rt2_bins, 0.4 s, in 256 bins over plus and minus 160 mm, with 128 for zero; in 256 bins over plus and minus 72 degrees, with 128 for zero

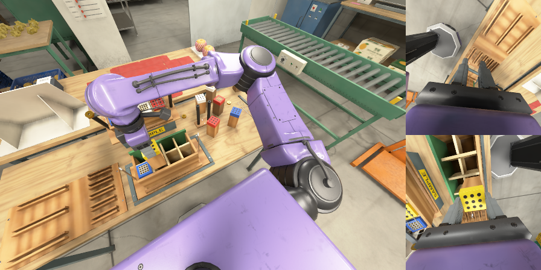R 386 10 271, 0 0 -100, -100 4 0, 52. L 310 383 323, 0 0 -100, 94 35 0, 26. Base. Head -31 57. Camera 111 -36 664, 47 -28 -83, -51 -86 0

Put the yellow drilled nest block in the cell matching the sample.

0 128 128 120 128 128 128 129 128 128 128 128 128 128 185 128 128 128 128 128
